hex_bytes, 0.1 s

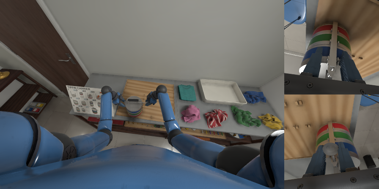R 44 756 403, -42 91 2, -5 0 -100, 29. L -168 776 408, 42 91 0, 0 0 100, 40. Base. Camera 940, 0 84 55, 100 0 0

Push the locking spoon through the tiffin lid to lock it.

8207FD7EC8097F67F0FF7800800800800800800932800800800
